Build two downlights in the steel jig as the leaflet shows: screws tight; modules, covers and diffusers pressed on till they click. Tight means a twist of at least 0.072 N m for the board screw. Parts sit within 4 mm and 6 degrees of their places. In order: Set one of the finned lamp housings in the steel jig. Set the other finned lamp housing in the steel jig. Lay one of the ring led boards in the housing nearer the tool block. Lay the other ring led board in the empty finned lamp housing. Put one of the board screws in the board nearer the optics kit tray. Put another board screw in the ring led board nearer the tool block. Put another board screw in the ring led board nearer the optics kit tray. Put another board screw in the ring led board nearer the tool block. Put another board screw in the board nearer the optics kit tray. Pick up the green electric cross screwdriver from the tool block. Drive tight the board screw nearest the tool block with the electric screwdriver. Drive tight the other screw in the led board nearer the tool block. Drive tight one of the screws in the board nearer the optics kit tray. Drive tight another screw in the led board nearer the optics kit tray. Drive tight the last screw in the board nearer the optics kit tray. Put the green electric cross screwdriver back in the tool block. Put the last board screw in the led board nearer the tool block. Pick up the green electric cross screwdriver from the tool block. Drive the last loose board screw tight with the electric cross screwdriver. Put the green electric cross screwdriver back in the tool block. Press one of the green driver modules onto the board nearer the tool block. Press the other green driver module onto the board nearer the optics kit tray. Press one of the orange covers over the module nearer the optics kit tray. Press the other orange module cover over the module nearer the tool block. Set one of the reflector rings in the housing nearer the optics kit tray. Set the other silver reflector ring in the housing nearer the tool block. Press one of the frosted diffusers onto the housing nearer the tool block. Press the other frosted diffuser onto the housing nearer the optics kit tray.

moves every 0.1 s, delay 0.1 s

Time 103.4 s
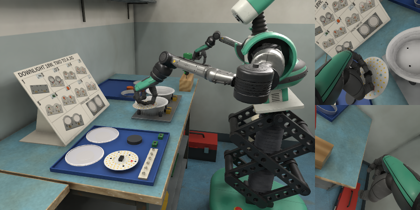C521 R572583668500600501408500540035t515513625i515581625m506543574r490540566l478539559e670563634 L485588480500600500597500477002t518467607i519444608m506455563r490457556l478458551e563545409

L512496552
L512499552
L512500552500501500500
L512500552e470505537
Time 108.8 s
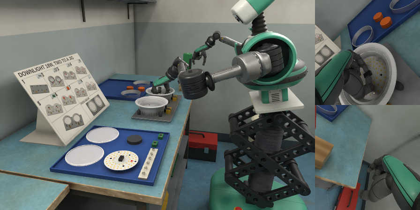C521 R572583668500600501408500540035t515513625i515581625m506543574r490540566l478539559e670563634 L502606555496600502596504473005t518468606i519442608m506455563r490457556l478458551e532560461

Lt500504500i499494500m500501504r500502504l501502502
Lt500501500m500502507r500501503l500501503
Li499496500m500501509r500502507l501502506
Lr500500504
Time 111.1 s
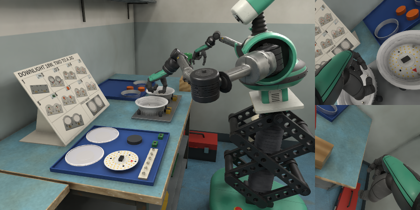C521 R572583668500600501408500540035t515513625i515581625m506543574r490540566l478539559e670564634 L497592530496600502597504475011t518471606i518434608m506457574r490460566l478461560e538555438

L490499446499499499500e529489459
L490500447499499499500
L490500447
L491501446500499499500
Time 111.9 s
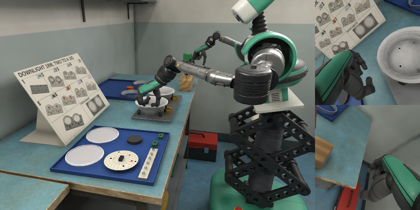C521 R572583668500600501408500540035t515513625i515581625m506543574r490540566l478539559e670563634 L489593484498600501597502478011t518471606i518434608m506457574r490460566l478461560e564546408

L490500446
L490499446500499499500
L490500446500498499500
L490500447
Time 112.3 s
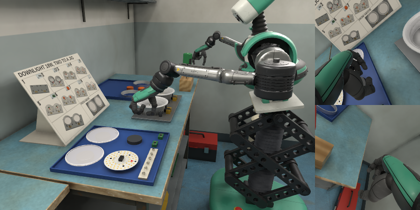C521 R572583668500600501408500540035t515513625i515581625m506543574r490540566l478539559e670563634 L485593462499600501598502479011t518471606i518434608m506457574r490460566l478461560e576541403

L490500447
L490500446500499500500
L490500446
L490499446499499499500
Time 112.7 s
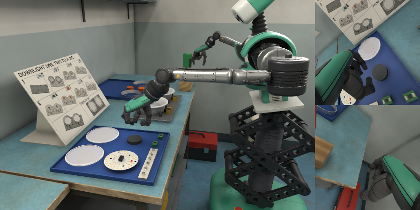C521 R572583668500600501408500540035t515513625i515581625m506543574r490540566l478539559e670563634 L480593436499600501598501481011t518471606i518434608m506457574r490460566l478461560e583537400

L491499448499499499500e501502499
L491500450e499503500
L492500456500499500500e497503500
L493499465e496503501
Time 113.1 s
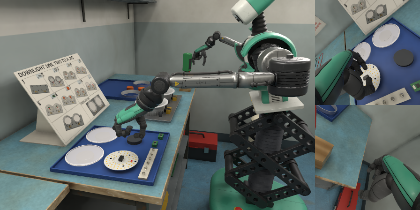C521 R572583668500600501408500540035t515513625i515581625m506543574r490540566l478539559e670564634 L477593417500600500598500482011t518471606i518434608m506457574r490460566l478461560e583538400

L496500478
L498500490
hold
hold
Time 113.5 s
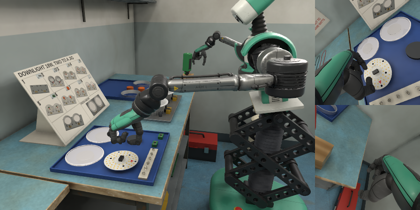C521 R572583668500600501408500540035t515513625i515581625m506543574r490540566l478539559e670564634 L475593407500600500598500482011t518471606i518434608m506457574r490460566l478461560e582538401

hold
L496509501
L491518502500501500500
L488523503500502500500
L489522503500502500500
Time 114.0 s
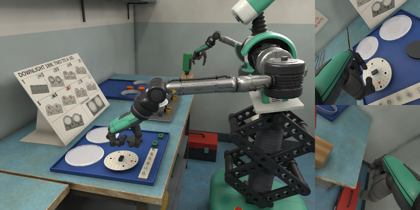C521 R573583668500600501408500540035t515513625i515581625m506543574r490540566l478539559e670564634 L474595407500600500598500482011t518471606i518434608m506457574r490460566l478461560e580540401

L493520502
L496517501500501501500
L499513500
L500510500
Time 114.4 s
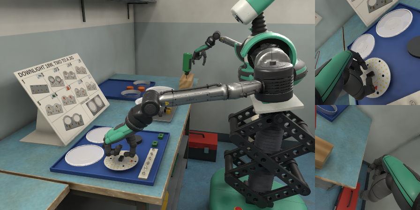C521 R572583668500600501408500540035t515513625i515581625m506543574r490540566l478539559e670564634 L469605408500600500598500480011t518471606i518434608m506457574r490460566l478461560e576542403

L500505500
L500502500
hold
hold
hold
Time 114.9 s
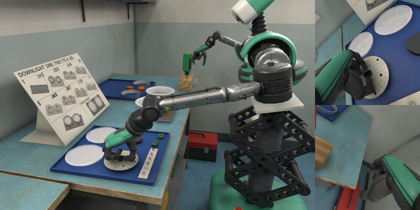C521 R572583668500600501408500540035t515513625i515581625m506543574r490540566l478539559e670564634 L469607408499600500598501479010t518471606i518435608m506457574r490460566l478461560e575543403

Lt500497500i500502500
Lt500495500i501505500
hold
Li501504500
Lt500503500i500504501
Li500504501
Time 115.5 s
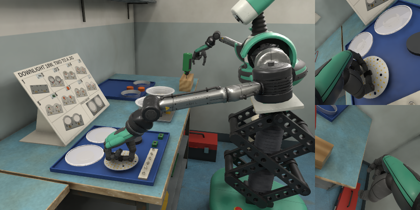C521 R572583668500600501408500540035t515513625i515581625m506543574r490540566l478539559e670564634 L469608408499600500598501479005t518467607i518439607m506457574r490460566l478461560e575543403

L500501500i500504501
Li501505500
Li501505500
Li501505500
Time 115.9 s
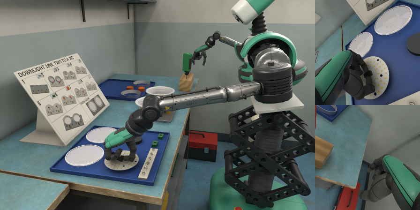C521 R572583668500600501408500540035t515513625i515581625m506543574r490540566l478539559e670564634 L469607408499600500598501479005t518470606i519444608m507457574r490460566l478461560e575543403

Lt500498499i500500499
Lt500495498i500501498m500500498r500500498l501499498
Lt500492497i500503497m500500497r500500497
Lt500494498m500500497l501499497
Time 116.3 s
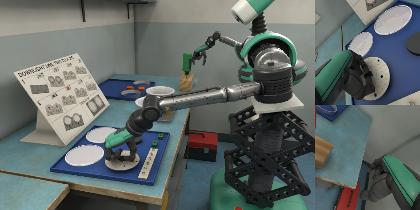C521 R572583668500600501408500540035t515513625i515581625m506543574r490540566l478539559e670564634 L470608408499600500598501479003t518470606i519446607m507457574r490460566l478461560e575543403

Lm500500497r500500497l501500497
L500502500m500500497r500500497
Lm500500497r500500497l500500498
Lm500500497r500500497l500500498
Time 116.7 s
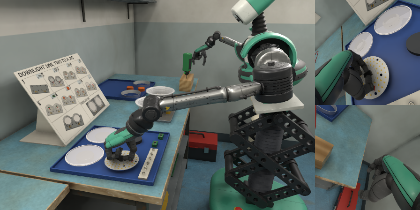C521 R572583668500600501408500540035t515513625i515581625m506543574r490540566l478539559e670564634 L470607408499600500598501479002t518467607i519444608m507457570r490460562l479461556e575543403

hold
Lm500500497r500499497l500499498
hold
L500498500m500500497l500499498
L500489502m500499498r499499498l500499498
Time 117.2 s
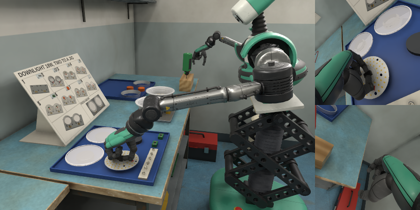C521 R573583668500600501408500540035t515513625i515581625m506543574r490540566l478539559e670564634 L470607408499600500598501479002t518467607i519444608m507457565r490459558l479459553e575543403

L501479507
L504472521i502507496m500499499
L508471535m500499499r500498499
L510474545
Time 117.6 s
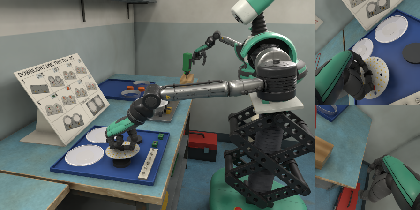C521 R572583668500600501408500540035t515513625i515581625m506543574r490540566l478539559e670564634 L471599414499600500598501479002t518467606i519444608m507456564r490458556l478459551e577541402

L511478549
L511482551
L511484551
L511486552
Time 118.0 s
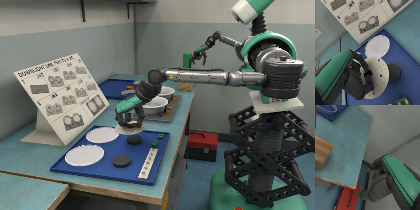C521 R572583668500600501408500540035t515513625i515581625m506543574r490540566l478539559e670564634 L475590434499600500598501479002t518466606i520444608m507455563r490457556l478459551e579539401

L511489553
L512493554
L512496554
L512498553
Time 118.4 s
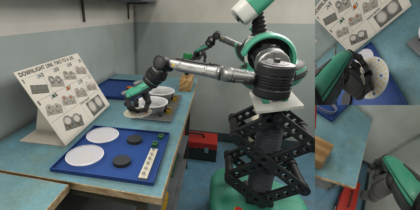C521 R572583668500600501408500540035t515513625i515581625m506543574r490540566l478539559e670564634 L480586457499600500598501479002t518466606i520444608m507455563r490457556l478459551e575541403

L512499553
L512500554500501499500e472507515
L512502554e470507518
L511503553e469511522
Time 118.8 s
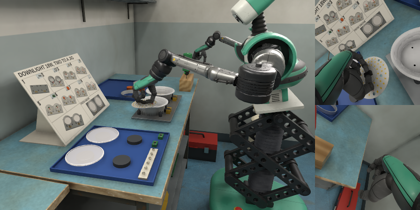C521 R572583668500600501408500540035t515513625i515581625m506543574r490540566l478539559e670564634 L485586479500600500598500479002t518466606i520444608m507455563r490457556l478459551e566544407

L512506553e469514525
L512508551e470512527
L511509548
L509509539
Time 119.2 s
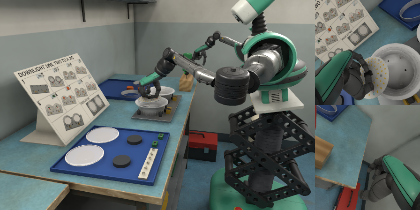C521 R572583668500600501408500540035t515513625i515581625m506543574r490540566l478539559e670564634 L490589501500600500598500479002t518466606i520444608m507455563r490457556l478459551e553549417

L507508529
L504504515
L501501505
hold
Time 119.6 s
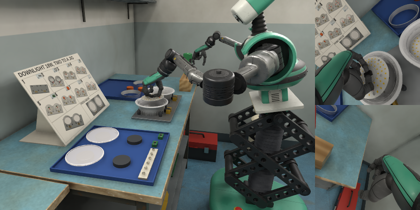C521 R572583668500600501408500540035t515513625i515581625m506543574r490540566l478539559e670563634 L492591511500600500598500479002t518466606i520444608m507455563r490457556l478459551e546553425

hold
L499507500501499503500
L498515500502499506500
L499520500502499505500
L499520500501499503500
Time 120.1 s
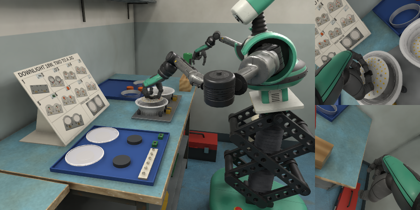C521 R572583668500600501408500540035t515513625i515581625m506543574r490540566l478539559e670563634 L491595512496600501598504480002t518466606i520444608m507455563r490457556l478459551e547554425

L500519500
L500515500
L500508500
hold
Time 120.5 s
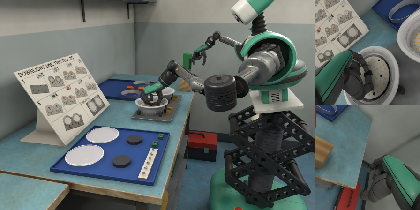C521 R572583668500600501408500540035t515513625i515581625m506543574r490540566l478539559e670564634 L491602512494600502598507480002t518466606i520444608m507455563r490457556l478459551e548557425

hold
L501500500
L500501500
L500503500
L500504500
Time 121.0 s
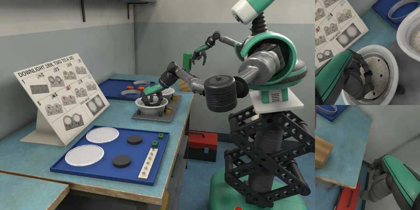C521 R572583668500600501408500540035t515513625i515581625m506543574r490540566l478539559e670563634 L491603512494600502598507480002t518466606i520444608m507455563r490457556l478459551e548557425

L500504500t501498498
L500503500
L501503500
L500503500
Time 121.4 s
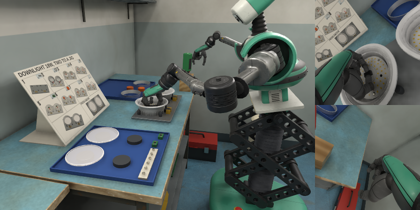C521 R572583668500600501408500540035t515513625i515581625m506543574r490540566l478539559e670563634 L491605512494600502598507480002t518467606i520444608m507455563r490457556l478459551e548558425

L500503500
L500503500
L500499500
hold
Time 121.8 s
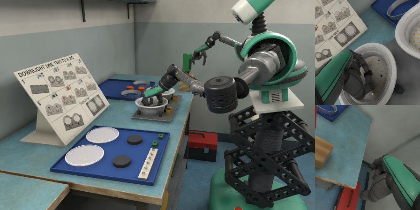C521 R572583668500600501408500540035t515513625i515581625m506543574r490540566l478539559e670563634 L491606512493600502598507480002t518466606i520444608m507455563r490457556l478459551e548558425

hold
hold
hold
hold
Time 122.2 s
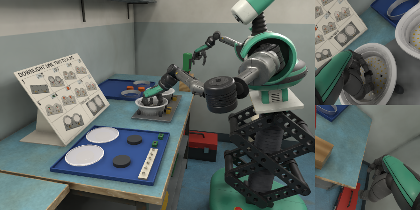C521 R572583668500600501408500540035t515513625i515581625m506543574r490540566l478539559e670564634 L491606512494600502598507480002t518467606i520444608m507455563r490457556l478459551e548558425

L500500499t500499500i500505497
Li500502499
Lt500501500i500499500
Lt500502500
Lt500503500i500498500
Lt500503500i500498500
Lt500506501i500493500m500501502r500501501l500501501
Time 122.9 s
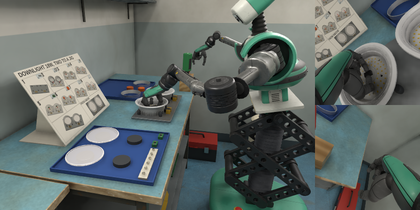C521 R572583668500600501408500540035t515513625i515581625m506543574r490540566l478539559e670563634 L491606512494600502598507480005t518468606i520442608m507455563r490457556l478459551e548558425

Li499494500m500501505r500501502l501502503
Lt499505500i498495499m500502507r500502506l500502505
Lm500501507r500501504l500501503
Lm500500506r500503504l500500502
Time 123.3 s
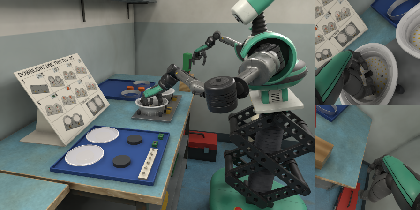C521 R572583668500600501408500540035t515513625i515581625m506543574r490540566l478539559e670563634 L491606512494600502598507480012t518473607i519436608m507456567r490458558l479460554e548558425

L501499500t498501500r500501505l501500502
Lm500499503
L500498500
L500497500l500500502
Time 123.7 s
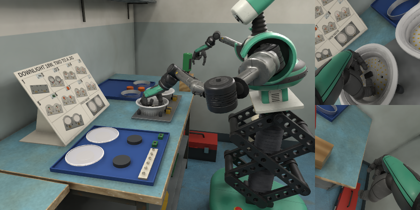C521 R572583668500600501408500540035t515513625i515581625m506543574r490540566l478539559e670564634 L491606512494600502598506480013t517474606i518435607m507457573r490460564l479461556e548558425

Lt501498500r500500501
L500499500t501496500l500500502
hold
hold
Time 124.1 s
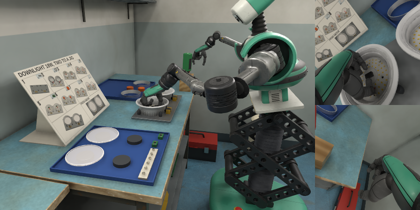C521 R572583668500600501408500540035t515513625i515581625m506543574r490540566l478539559e670563634 L491605512494600502598507480012t517473606i518435607m507456574r490460566l478461559e548558425

L500487500i500502500
L500474498500499500500t500501500i500501500
L501472490500493500500t500498499i500503499m500500498r500500498l500500499
L502480481500487500500t500497500i500502500m499500500r500499500l501500500
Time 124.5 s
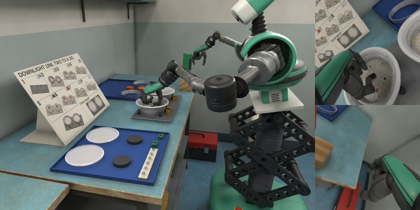C521 R572583668500600501408500540035t515513625i515581625m506543574r490540566l478539559e670563634 L491602512494600502598507480010t517471606i518436607m507456574r490460566l479461559e548557424

L501488476500482500500t500498500
L501495474500480499500i500501501r500500501l500500501
L501498473500480499500i500501500
L502497473500480499500t501497499i501504499m500500498r500500498l500500499
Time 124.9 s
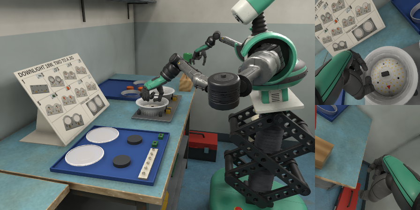C521 R572583668500600501408500540035t515513625i515581625m506543574r490540566l478539559e670563634 L492594502494600501600506504007t517469606i518438608m506456574r490459566l479461559e549555422

L502497473500480499500t501500500i500501500m501500500r499500500l501500500
L502498472500480499500t500499500m500500501e505494493
L501498472500480500500r500500501l500500501
L501497473500480500500i500499500
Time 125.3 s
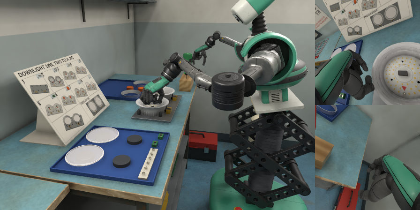C521 R572583668500600501408500540035t515513625i515581625m506543574r490540566l478539559e670563634 L493593491495600501594505533005t518468606i518439608m506456574r490460566l479461559e552553419

L502498473500480499500
L502499473500480499500
L501499473500480499500
L501499473500480499500
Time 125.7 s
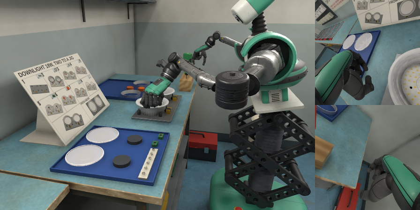C521 R572583668500600501408500540035t515513625i515581625m506543574r490540566l478539559e670563634 L493593481495600500583504556005t517467606i518439608m506456574r490460566l479461560e554552417

L501499473500480499500
L501499472500480500500
L502500472500480500500
L502501473500480499500
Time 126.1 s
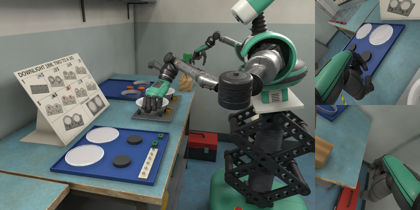C521 R572583668500600501408500540035t515513625i515581625m506543574r490540566l478539559e670563634 L493592469496600499563503577005t517467606i518438608m506456575r490460566l479461560e556552415

L501501473500481499500
L501501473500480499500e503491496
L502502473500480499500e503486495
L502503473500480500500e503486496
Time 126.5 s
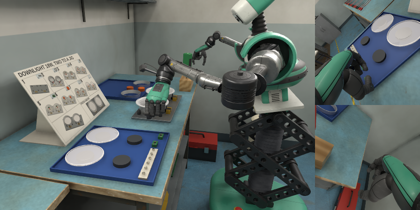C521 R572583668500600501408500540035t515513625i515581625m506543574r490540566l478539559e670563634 L494593457497600499539502592005t517467606i518438608m506456575r490460566l479461560e558550414

L502505473500480499500e503488496
L501505473500480499500e502488497
L501506473500480499500e503492497
L501506474500480500500e502493498
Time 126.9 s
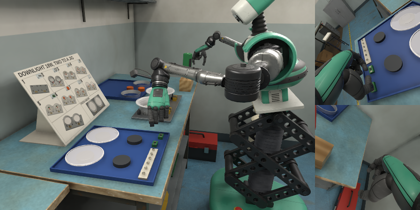C521 R572583668500600501408500540035t515513625i515581625m506543574r490540566l478539559e670564634 L495595445499600499507501600005t517467606i518438608m506456575r490460566l479461560e559545412

L502506474501481500500e503495498
L502506473501481500500e501496499
L502506474500481499500e501496499
L501507476500482499500
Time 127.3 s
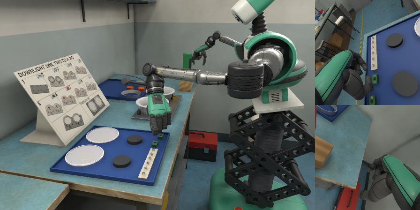C521 R572582668500600501408500540035t515513625i515581625m506543574r490540566l478539559e670563634 L496597434499600500478500598005t517467606i518438608m506456575r490460566l479461560e560542411

L500509480500485500500
L501511485500489500500
L501508492500494500500
hold
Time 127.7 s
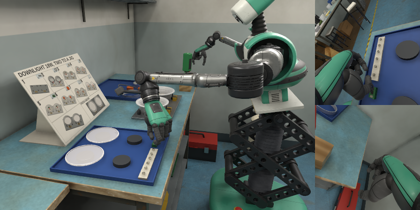C521 R572583668500600501408500540035t515513625i515581625m506543574r490540566l478539559e670564634 L496602425500600500457500590005t517467606i518438608m506456575r490460566l479461560e560543411

hold
hold
L500505500
L499510500500501500500
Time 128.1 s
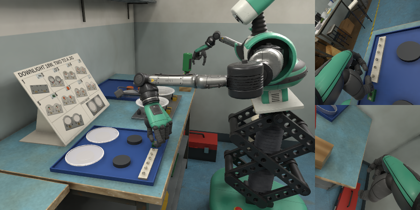C521 R572583668500600501408500540035t515513625i515581625m506543574r490540566l478539559e670564634 L496602424500600500456500590005t517467606i518438608m506456575r490460566l479461560e560543411

L499513500
L500512501
L501510500
L500507500
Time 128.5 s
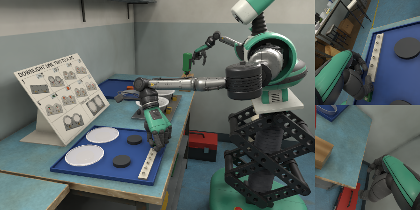C521 R572583668500600501408500540035t515513625i515581625m506543574r490540566l478539559e670564634 L496607425500600500456500590005t517467606i518438608m506456575r490460566l479461560e559544411

L500504500
hold
hold
hold
